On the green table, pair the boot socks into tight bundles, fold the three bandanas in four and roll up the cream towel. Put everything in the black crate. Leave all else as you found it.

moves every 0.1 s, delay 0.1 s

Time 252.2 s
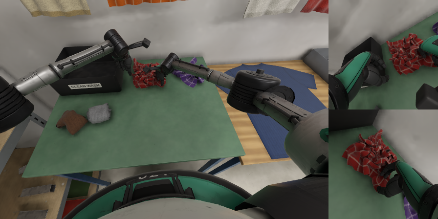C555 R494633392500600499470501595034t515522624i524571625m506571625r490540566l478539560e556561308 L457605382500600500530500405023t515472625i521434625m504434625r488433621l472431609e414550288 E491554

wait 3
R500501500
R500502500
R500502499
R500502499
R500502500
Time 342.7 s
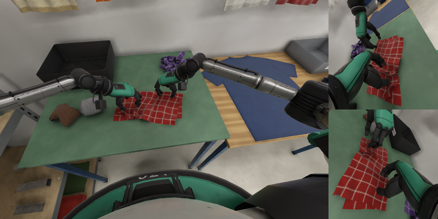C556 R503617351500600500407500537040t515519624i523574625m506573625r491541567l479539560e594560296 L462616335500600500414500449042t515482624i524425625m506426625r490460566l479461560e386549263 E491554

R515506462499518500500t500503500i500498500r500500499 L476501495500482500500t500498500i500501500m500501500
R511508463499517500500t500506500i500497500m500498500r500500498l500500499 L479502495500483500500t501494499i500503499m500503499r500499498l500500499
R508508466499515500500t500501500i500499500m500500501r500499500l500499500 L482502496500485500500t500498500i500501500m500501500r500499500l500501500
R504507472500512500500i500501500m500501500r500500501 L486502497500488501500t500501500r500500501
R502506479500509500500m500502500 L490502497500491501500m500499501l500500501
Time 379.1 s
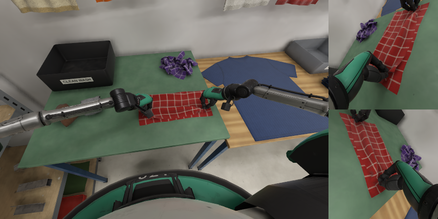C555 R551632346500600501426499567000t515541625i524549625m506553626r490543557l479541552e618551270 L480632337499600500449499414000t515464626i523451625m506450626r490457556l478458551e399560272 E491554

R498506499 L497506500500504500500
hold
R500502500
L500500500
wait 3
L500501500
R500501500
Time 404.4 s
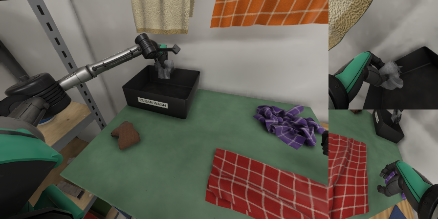C541 R606579292500600500445500583028t515525624i524569626m507568625r490540566l479539560e620547192 L496564414511590541478543412011t516471625i521444626m504446626r487450622l473450609e420542318 E529536

L486512521498500501500
L487513520
L486513520498500500500
L487514520498501501500
L487514520498501501500
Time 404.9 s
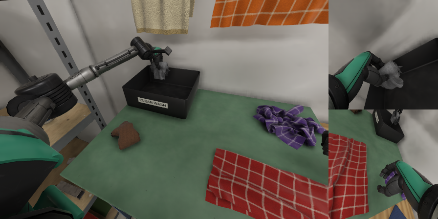C541 R606579292500600500445500583028t515525624i524569626m507568625r490540566l479539560e620547192 L489571424510592537477539411011t516471625i521444626m504446626r487450622l473450609e423543320 E529536

L487515519498500500500
L487516517498500500500
L489519515e511500504
L490521513499501501500
L494523508
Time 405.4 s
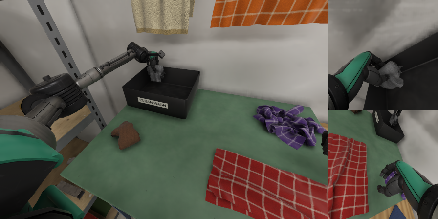C541 R606579292500600500445500583028t515525624i524569626m507568625r490540566l479539560e620547192 L483579433509594534476535409011t516471625i521444626m504446626r487450622l473450609e429544322 E529536

L496527503
L498528499
L497527497
L496525492
L495523488
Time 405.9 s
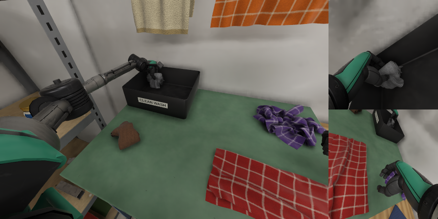C541 R606579292500600500445500583028t515525624i524569626m507568625r490540566l479539560e620547192 L481593435509594533475534409011t516471625i521444626m504446626r487450622l473450609e432548322 E529536

L494519486
L494515487
L495511489
L496508492
L498504495
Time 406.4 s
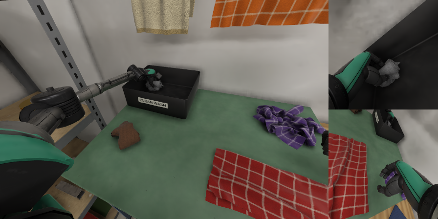C541 R606579292500600500445500583028t515525624i524569626m507568625r490540566l479539560e620547192 L478602429509594533475534410011t516471625i521444626m504446626r487450622l473450609e425552319 E529536

hold
hold
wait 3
L501501500
hold
hold
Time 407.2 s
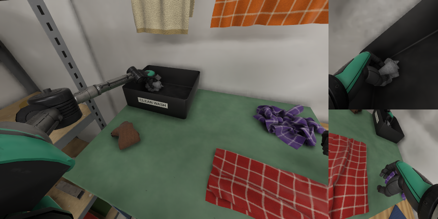C541 R606579292500600500445500583028t515525624i524569626m507568625r490540566l479539560e620547192 L478603428509594533475534410011t516471625i521444626m504446626r487450622l473450609e424552318 E529536

hold
L499499500t500482495i499509497m501505497r500501499l499499500
Lt499492497i500498499m500495499r499491501l498491502
L500498499t499508500i500483501m500484500r499475502l497477502
L500498499t499517500i500480500m500474500r500474500l500470500
L500497499t499519500i500478499m500477499r501477498l502477498
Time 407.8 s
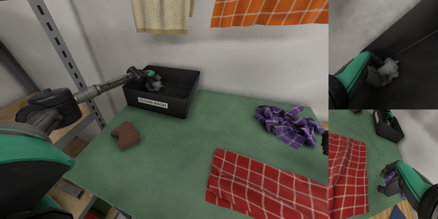C541 R606579292500600500445500583028t515525624i524569626m507568625r490540566l479539560e620547192 L478603428509594533475534409024t516474625i521434626m504435626r486434624l470435612e424552318 E529536

L500497500m500486499r501489498l502488498
L500497500t500504499i500494499m500496499r501494499l501495499
L499497499
Lt500499500i500501500
L499498499
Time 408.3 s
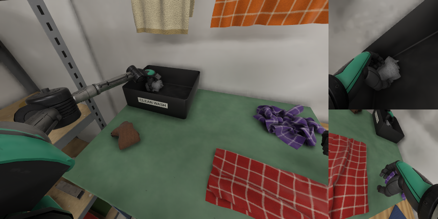C541 R606579292500600500445500583028t515525624i524569626m507568625r490540566l479539560e620547192 L478601427509594533475534410056t515488624i521417625m504418625r487417622l472416609e423552318 E529536

L500498499
L500497500
L500497500
L499497499
hold
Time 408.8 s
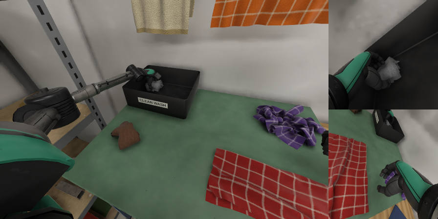C541 R606579292500600500445500583028t515525624i524569626m507568625r490540566l479539560e620547192 L478600427509594533475534409055t515488624i521418625m504418625r488417622l472416609e423551318 E529536

L499498499
L500498499
L500497499
hold
hold
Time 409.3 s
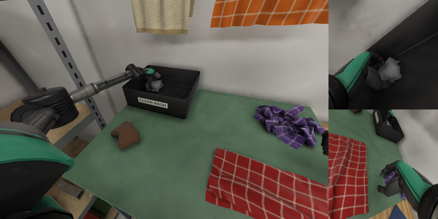C541 R606579292500600500445500583028t515525624i524569626m507568625r490540566l479539560e620547192 L478599427509594533475534409055t515488624i521418625m504418625r488417622l472416609e422551317 E529536

hold
L500496500
L500491500
L500485499
L500481498
L500478497
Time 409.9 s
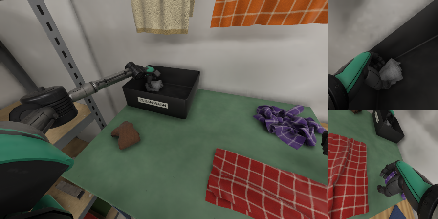C541 R606579292500600500445500583028t515525624i524569626m507568625r490540566l479539560e620547192 L478596427509594533475534409055t515488624i521418625m504418625r488417622l472416609e421550317 E529536

L499477496
L501478494
L503478492499500500500e494489499
L505479490
L507480489499499500500
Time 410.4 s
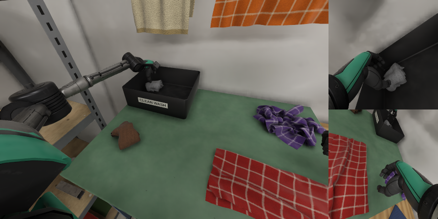C541 R606579292500600500445500583028t515525624i524569626m507568625r490540566l479539560e620547192 L478585424509594533475534409055t515488624i521418625m504418625r488417622l472416609e418546317 E529536

L508482487498499501500
L509483487
L509485487
L508488488499499500500
L506491491
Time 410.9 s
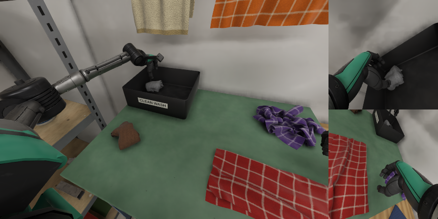C541 R606580292500600500445500583028t515525624i524569626m507568625r490540566l479539560e620547192 L482577418508595531476532409055t515488624i521418625m504418625r488417622l472416609e416544316 E529536

L505494494
L503497497499500500500
hold
hold
hold
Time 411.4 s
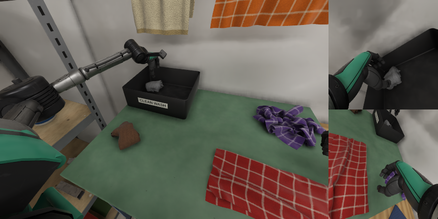C541 R606580292500600500445500583028t515525624i524569626m507568625r490540566l479539560e620547192 L484574415508595530477531408055t515488624i521418625m504418625r488417622l472416609e416543316 E529536

B494496504
B485489511
B474480519
L500494493 B467474525
B461470529
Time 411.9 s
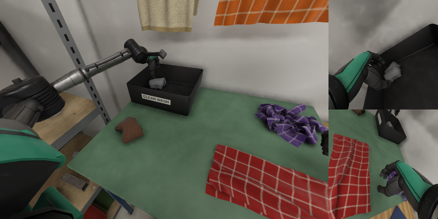C541 R606580292500600499445501583028t515525624i524569626m507568625r490540566l479539560e619547192 L484575415508595529477530408055t515488624i521418625m504418625r488417622l472416609e417543318 E529536

B460469530
B462470529
B467475525
B475481519
R500500502 B486490510
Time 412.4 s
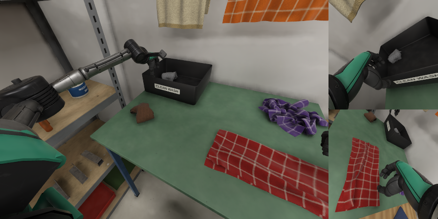C541 R606580292500600500445500583028t515525624i524569626m507568625r490540566l479539560e619547193 L484574415508595530477531408055t515488624i521418625m504418625r488417622l472416609e416543319 E529536

hold
hold
hold
hold
hold
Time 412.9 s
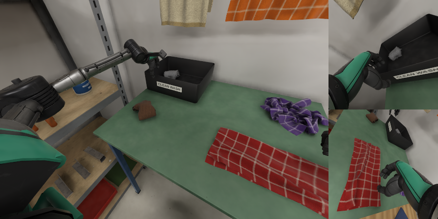C541 R606580292500600500445500583028t515525624i524569626m507568625r490540566l479539560e620547191 L484575415508595530477531408055t515488624i521418625m504418625r488417622l472416609e416543315 E529536

hold
hold
hold
hold
hold
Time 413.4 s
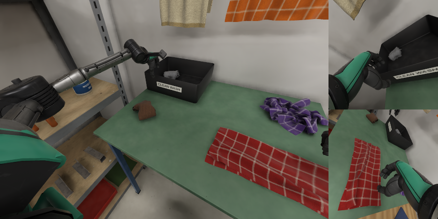C541 R606580292500600500445500583028t515525624i524569626m507568625r490540566l479539560e620547191 L484574415508595530477531408055t515488624i521418625m504418625r488417622l472416609e416543316 E529536

E497501
E482508
E462519
E450525
E458522
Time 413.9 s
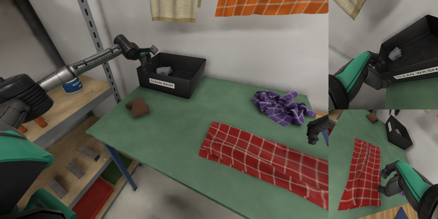C543 R601579301500600500438500579028t515525624i524569626m507568625r490540566l479539560e622546202 L469573414505595531484531406055t515488624i521418625m504418625r488417622l472416609e409542310 E524538

hold
hold
hold
hold
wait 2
L500500493499499500500t500498500i500502500m500501500r500502500l500501500
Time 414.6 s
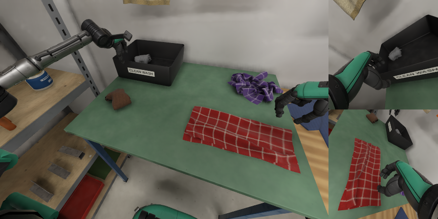C547 R591577313500600500430500571028t515525624i524569626m507568625r490540566l479539560e625545217 L447572410502595531495531405055t515488624i521418625m504418625r488417622l472416609e400541299 E517541

L500500485499498500500t500495500i500505500m500505500r500505500l500504500
L500501475498496500500r500505500
L500502469497495500500t500496500i500505500m500505500r500505500l500504500
L500504464497494500500i500501500m501500500
L501506462497493500500t500493499i500503500m500501500
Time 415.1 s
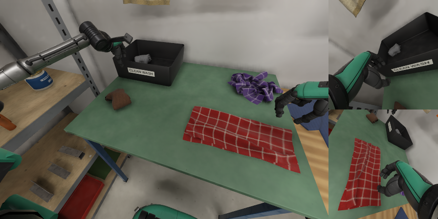C547 R591577313500600500430500571028t515525624i524569626m507568625r490540566l479539560e625545217 L447572399500596528501528404045t515483624i521423625m504423625r488423622l472421609e395540295 E517541

L501509461497491500500t500499500i500501500
L501510461497490500500t500495499i500504500m500503500
L502512461497489500500t500502500i500500501m500502500
L502513462498488500500i500499500m500501500
L502517464498488500500
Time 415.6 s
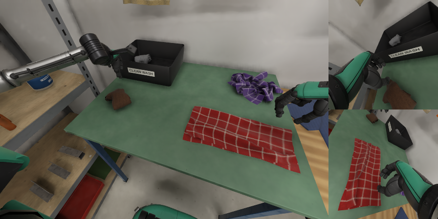C547 R591577313500600500430500571028t515525624i524569626m507568625r490540566l479539560e625545217 L448577380496597524517525405039t515479624i521426626m504425625r488424622l472422609e389539288 E517541

L502521466499487500500
L502525468499486500500
L503527470499485500500
L503526474499486500500e505506506
L502523478499488500500e506507506
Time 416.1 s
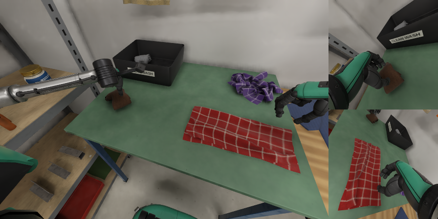C547 R591577313500600500430500571028t515525624i524569626m507568625r490540566l479539560e625545217 L449589363491597522539524411041t515481624i521424625m504425625r488424622l472422609e388541286 E517541

L501517484499491500500e506507505
L502513488499493500500e504507504
L501507494
hold
hold
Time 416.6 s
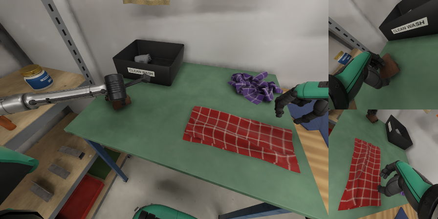C547 R591577313500600500430500571028t515525624i524569626m507568625r490540566l479539560e625545217 L449596357488597520550523417041t515481624i521424625m504425625r488424622l472422609e390544288 E517541

L499503500
L499507501
L499512502
L499514502
L498514502
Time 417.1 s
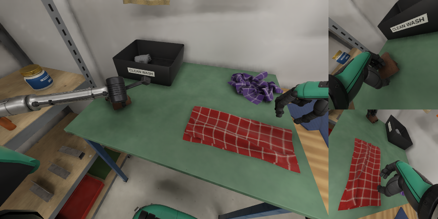C547 R591577313500600500430500571028t515525624i524569626m507568625r490540566l479539560e625545217 L449599357488597520550523416041t515481624i521424625m504425625r488424622l472422609e391545289 E517541

L498513501
L498511501
L499508501499500501500
hold
L500502500i500501500
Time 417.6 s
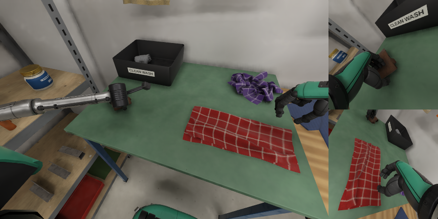C547 R591577313500600500430500571028t515525624i524569626m507568625r490540566l479539560e625545218 L448604358487597519550523416042t515481624i521424625m504425625r488424622l472422609e391547289 E517541

hold
L500502500500500499500m500500501
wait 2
L499502500t500497500i500503500m500504500r500504500l500503500
L499503501500499500500t500496500i500504500m500506499r500505500l500504500
L499503501i500504500r500505500l500504500
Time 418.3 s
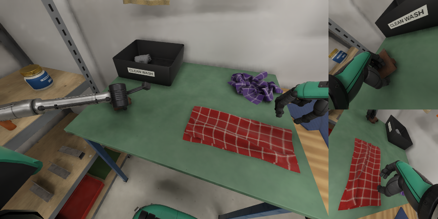C547 R591577313500600500430500571028t515525624i524569626m507568625r490540566l479539560e624545218 L448604358488597520550523416040t515481624i521425625m504425626r488425622l472422609e391547289 E517541

L499503501500500500500t500497500i500504500m500505500r500505500l500505500
L499503501t500497500i500504500m500504500r500505500l500505500
L498503501501500501500i500504500m500504500r500506500l500505500
L499503501502500502500t500497500i500504500m500505500r500506500l501505500
L499504501504500502500t500497500i500504500m500505500r500506500l501506500
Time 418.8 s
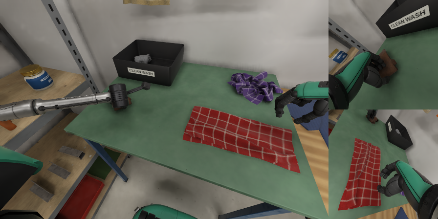C547 R591577313500600500430500571028t515525624i524569626m507568625r490540566l479539560e624545218 L447604359487597522550525417030t515476624i521431625m504431625r488433622l472430609e391547289 E517541

L499504500505500503500t500497500i500504500m500505500r500506500l500506500
L499504500506500504500t500497500i500504500m500505500r500506500l500505500
L500503500508500505500t500496500i500504500m500505500r500506500l500506500
L500504500510500506500i500505500m500505500r500506499l500506500
L500505499512500508500t500496500i500505500m500505500r500506499l500506500
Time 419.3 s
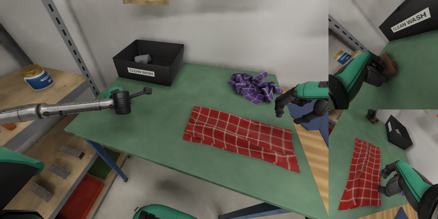C547 R591577313500600500430500571028t515525624i524569626m507568625r490540566l479539560e624545218 L447605360481593532548537421020t515472624i521436625m504437625r487442622l472439610e392549289 E517541

L500505500513500508500t499496500i500505500m500506500r500506499l500506500
L500504500509500505500i500506500m500506500r500505500l500506500
Lt499496500i501506500m500507499r500505500l500506500
L499503500t500495500i501507500m500507499r500505500l500505500
L499503500t500494500i500508499m500502499
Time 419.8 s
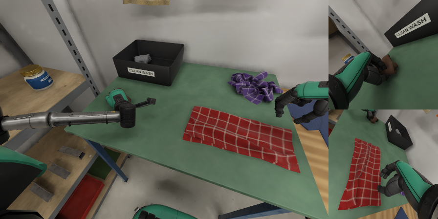C547 R591577313500600500430500571028t515525624i524569626m507568625r490540566l479539560e624545218 L447605361472584547544554428011t515468625i521441626m504442627r487449622l472448610e394553290 E517541

Lt500493500i500509499
Lt500497499
Lt501491497m500505498
Lt501485495i499510496m500508498
Lt502481494i498512496m500508498
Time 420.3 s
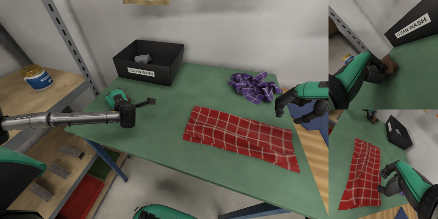C547 R591577313500600500430500571028t515525624i524569626m507568625r490540566l479539560e624545218 L447605361472584547544554428006t515466625i522446627m504444626r487452622l472451610e394553290 E517541

hold
L499502500
L499498500499499500500m501507497
L498493501497499499500i499511496
L498487502496498498500t502483495
